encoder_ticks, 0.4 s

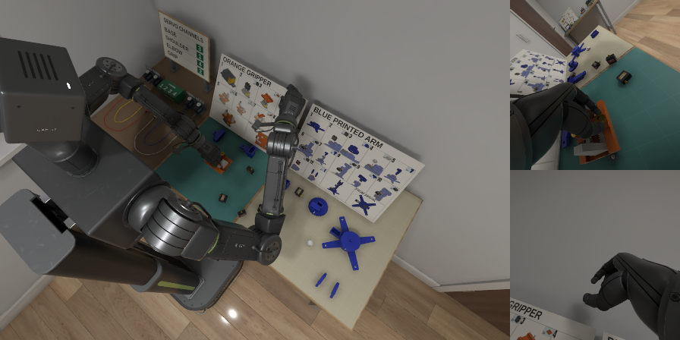R joints 19 27 -11 119 31 -38 31, 583 -146 391, 63 56 -54, 68 -7 73, 11, tips 13 23 104, 13 56 105, 6 36 62, -9 33 56, -18 34 49. L joints 65 39 -111 113 49 -29 9, 347 26 78, 0 0 -100, -16 99 0, 4, tips 10 -27 104, 15 -50 106, 6 -37 63, -9 -34 56, -18 -34 51. Torso joints 845. Base. Camera 80 -445 1049, 32 29 -90, 61 -79 -4
2259,2360,1924,3407,2401,1621,2402,11,13,23,104,13,56,105,6,36,62,-9,33,56,-18,34,49,2792,2491,781,3337,2603,1713,2152,4,10,-27,104,15,-50,106,6,-37,63,-9,-34,56,-18,-34,51,845,0,0,2048

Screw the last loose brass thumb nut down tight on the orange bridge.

2259,2360,1924,3407,2401,1622,2401,11,13,23,104,13,56,105,5,36,61,-9,34,55,-18,34,49,2792,2491,780,3336,2605,1714,2151,0,8,-41,102,19,-38,103,6,-38,62,-9,-34,56,-18,-34,51,845,0,0,2048
